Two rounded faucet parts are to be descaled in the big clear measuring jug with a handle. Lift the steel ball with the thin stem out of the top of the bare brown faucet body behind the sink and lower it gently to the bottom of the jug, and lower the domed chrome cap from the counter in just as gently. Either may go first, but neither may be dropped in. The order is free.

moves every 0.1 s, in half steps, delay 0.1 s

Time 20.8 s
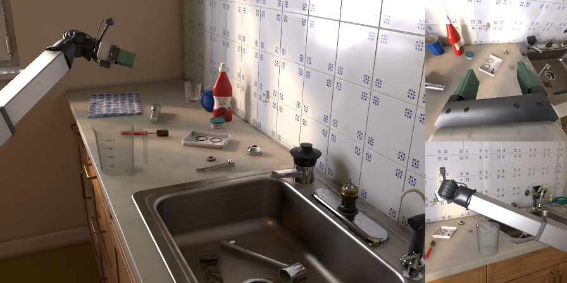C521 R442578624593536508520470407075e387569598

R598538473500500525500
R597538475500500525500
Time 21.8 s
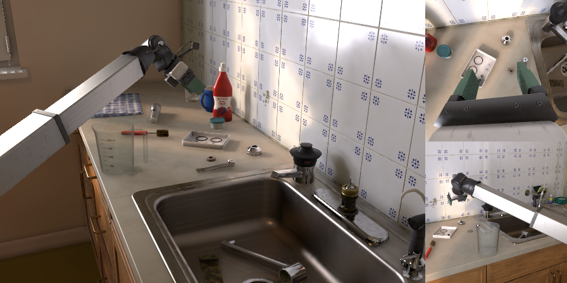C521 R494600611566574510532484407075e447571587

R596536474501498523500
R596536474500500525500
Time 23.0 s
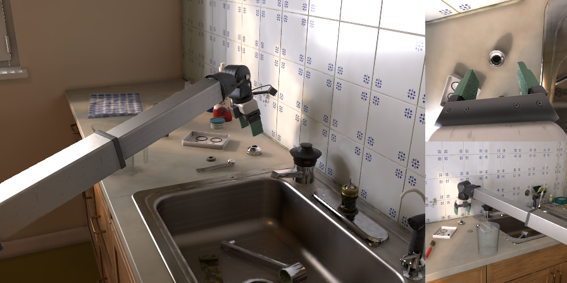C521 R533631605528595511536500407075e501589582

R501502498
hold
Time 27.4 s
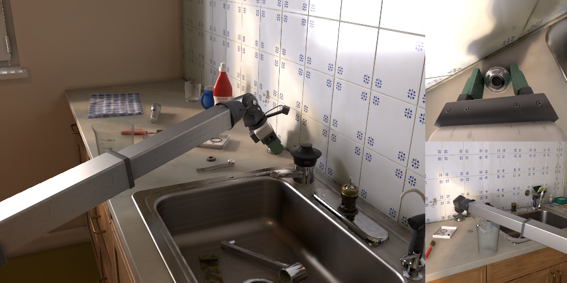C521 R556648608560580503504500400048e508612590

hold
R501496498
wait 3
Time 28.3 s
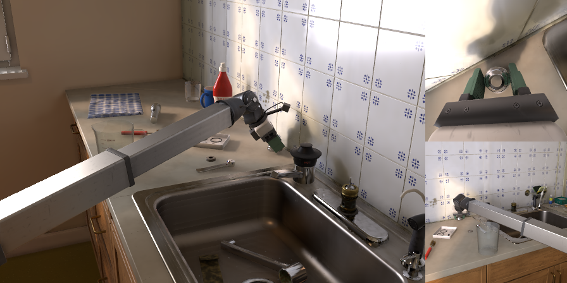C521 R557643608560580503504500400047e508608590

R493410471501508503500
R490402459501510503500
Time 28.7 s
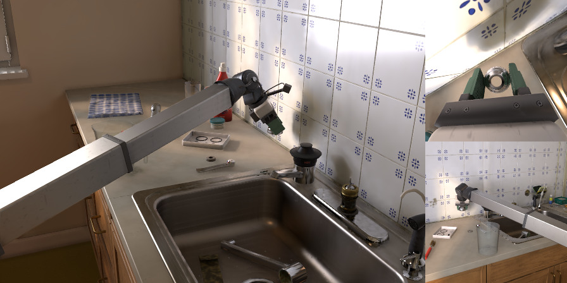C521 R555623600559580499497500400047e507589584

R500418420499514502500
R506432408499514502500
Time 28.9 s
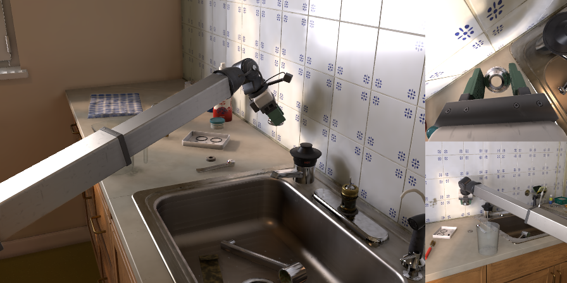C521 R554616594559581496493500400047e507585581

R514450398500514500500
R521472393500514500500
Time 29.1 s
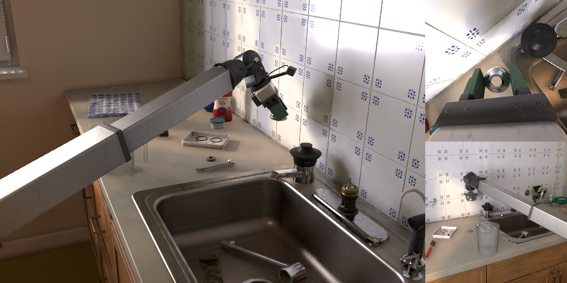C521 R556609581558581492487500401047e508576569

R525490391500514500500
R528500388500512500500
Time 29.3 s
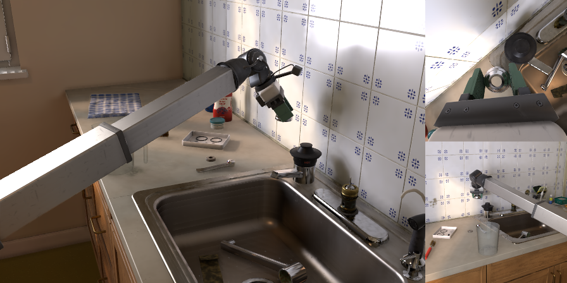C521 R558608569558581489482500402047e511575559

R530508389500512500500
R530510389500512500500
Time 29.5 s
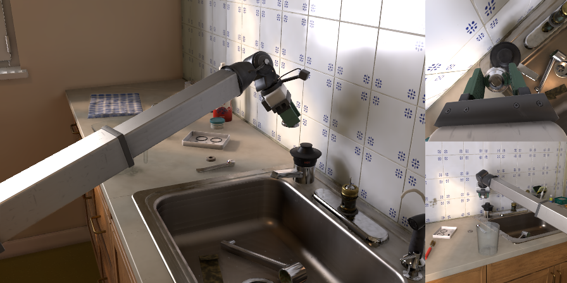C521 R561609560557581488479500402047e512575554

R529510391500512500500
R530510389500512500500
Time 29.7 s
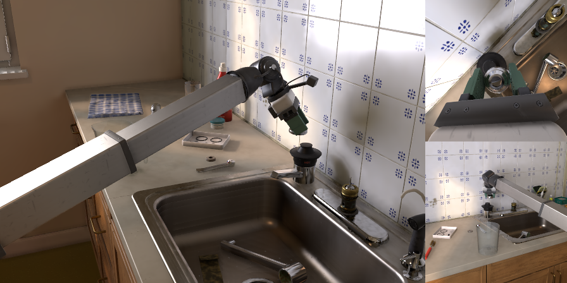C521 R565611545556581484473500404047e517578540

R530510389498512499500
R529510391499510497500
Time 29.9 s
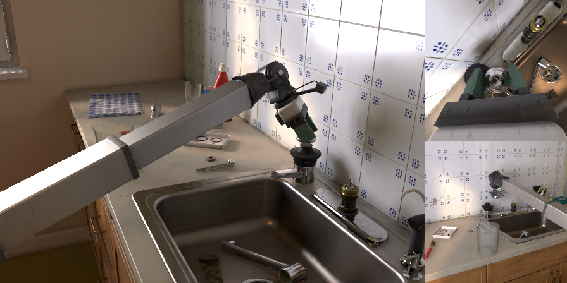C521 R568612534556581482469500405047e520579530

R529510391499512497500
R529510395500512500500
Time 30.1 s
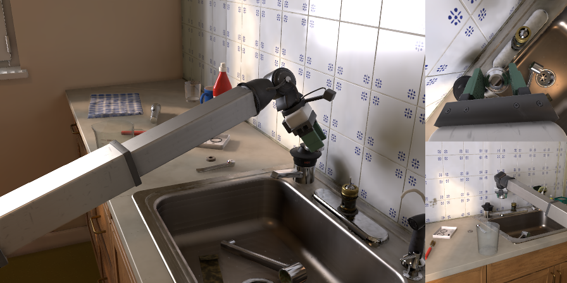C521 R571614522556580479465500406047e522581520

R525508411500510500500
R518504428498506499500
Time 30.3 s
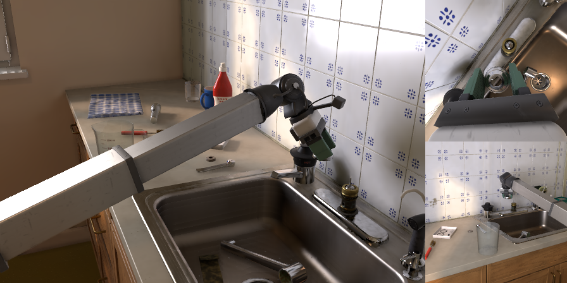C521 R573615514555581478462500407047e524582516

R513502450498504499500
R509500466501504498500
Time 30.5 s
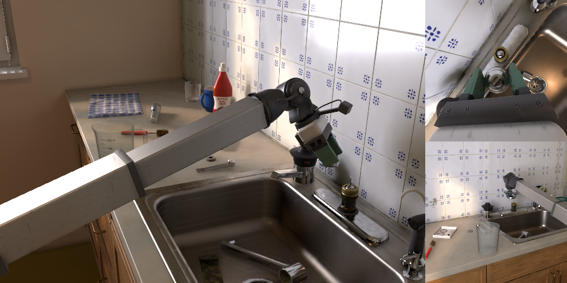C521 R575615507555580476460500408047e526582509

R504500480
R501498489
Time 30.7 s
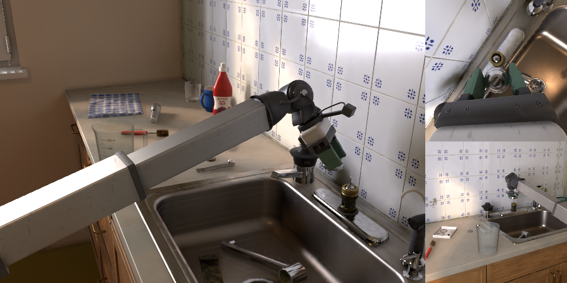C521 R576616504555580476459500409047e527583505

R501498494
hold
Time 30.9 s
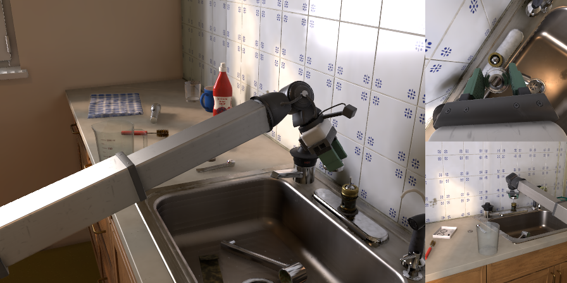C521 R576616503555580476459500409047e527583505

hold
hold
R506498497
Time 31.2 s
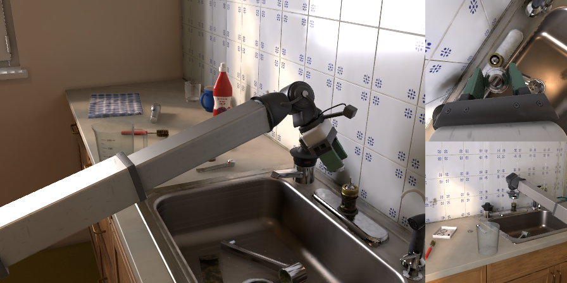C521 R576616503555580476459500409047e527583505

R515500492
R529504488
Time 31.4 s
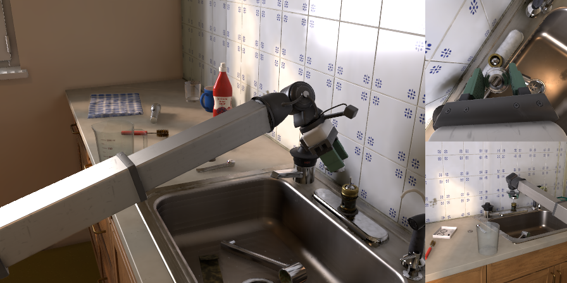C521 R577616503555580476459500409047e528583504

R540506485
R542514486
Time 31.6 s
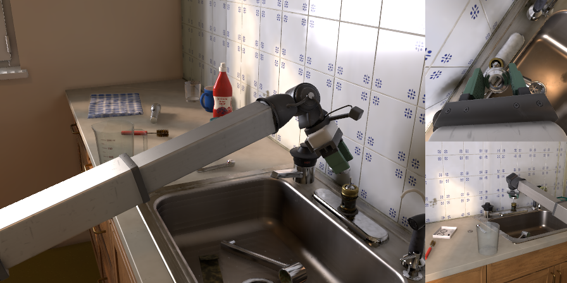C521 R582617501555580476459500409047e533584503

R534522487
R520526493
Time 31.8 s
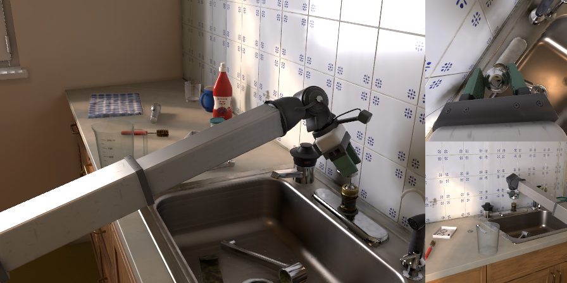C521 R586620500555580476459500409047e536587502

R506526497
R499522497
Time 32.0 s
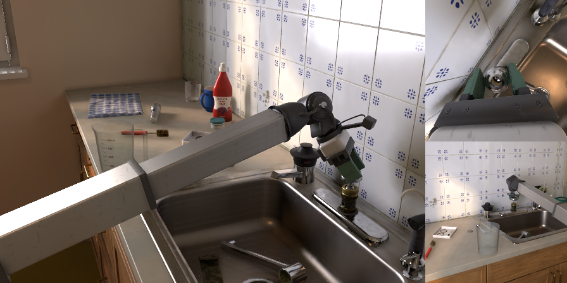C521 R587623500555580476459500409047e537590502

R499518497
R501510498
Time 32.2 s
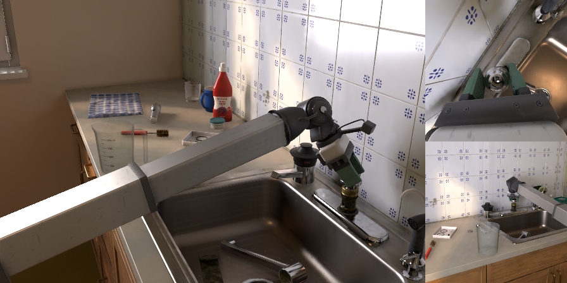C521 R587626500555580476459500409047e537592502

R501504498
R499500497
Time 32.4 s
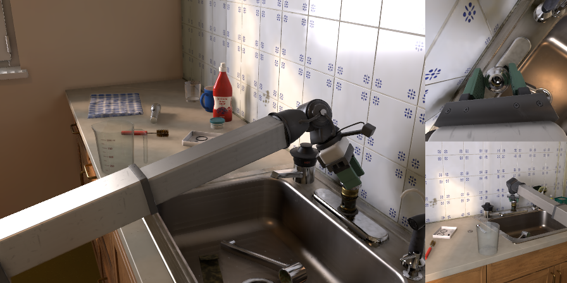C521 R587626500555580476459500409047e537592502

hold
hold
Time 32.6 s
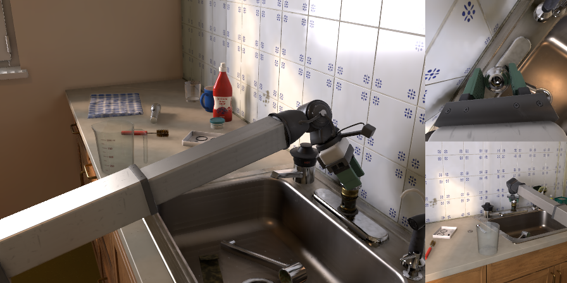C521 R587627500555580476459500409047e537593502

hold
R500502500
R500508500
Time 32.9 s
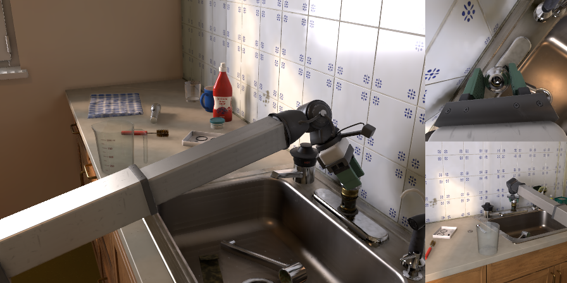C521 R587627500555580476459500409047e537593502

R500512500
R499512497
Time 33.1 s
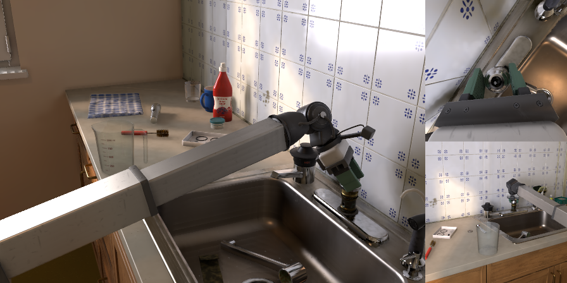C521 R587628500555580476459500409047e537594502

hold
hold
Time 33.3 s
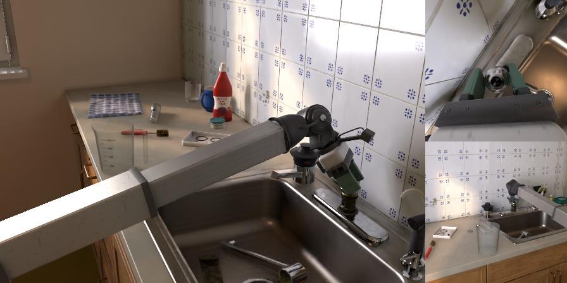C521 R587630500555580476459500409047e537596502

R498496499
hold
R498496499500500500515
hold
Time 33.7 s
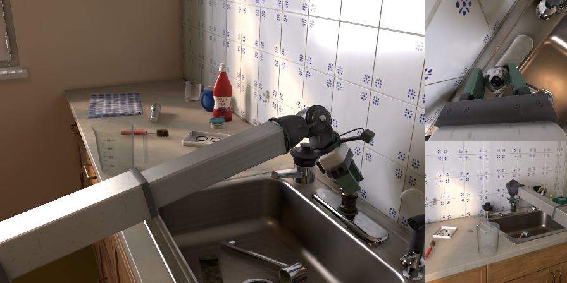C521 R587630500555580476459500409047e537596502

hold
hold
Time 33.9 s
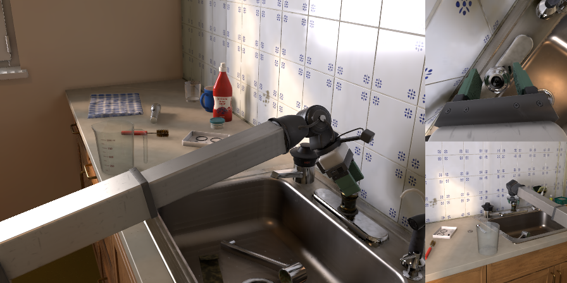C521 R587630500555580476459500409062e537596502

hold
hold
R501496498503502504500
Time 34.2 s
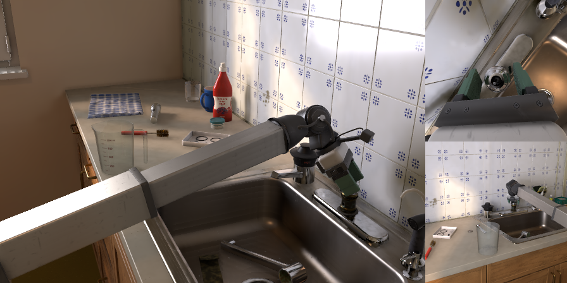C521 R587630500555580475459500409062e537596502

R499494497507506508500
R498494499513510514500
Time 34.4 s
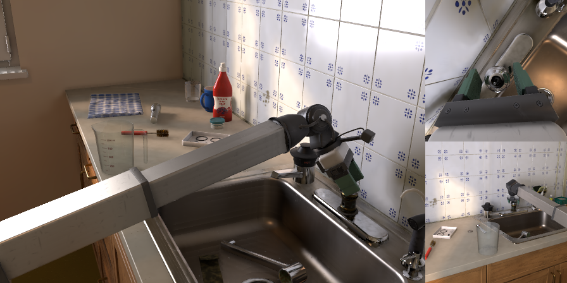C521 R587630500553581476458501409062e538595502

R497492501516512520500
R497492501519514524500
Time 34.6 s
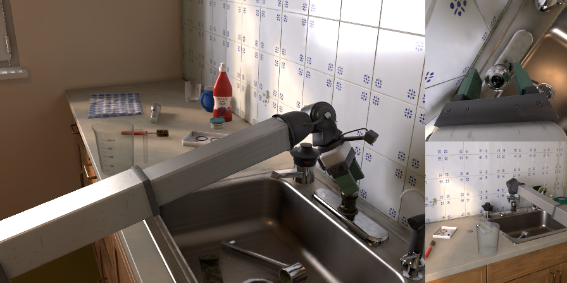C521 R586629500545587479453503412062e541592501

R496492500520516527500
R496490500520516527500
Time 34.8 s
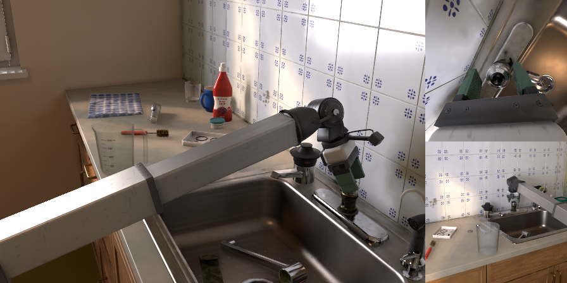C521 R586628501535592483448505415062e546589499

R496488500518516526500
R495488502517518527500
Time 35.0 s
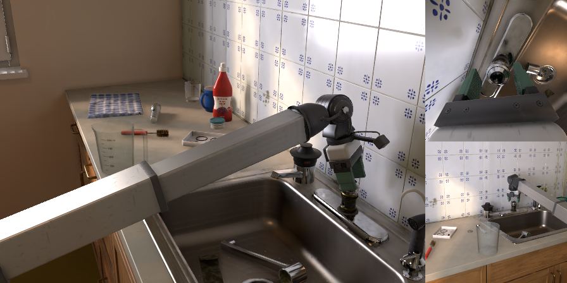C521 R585627501526596488442505419062e550586498

R495488502517518527500
R496488500515516526500
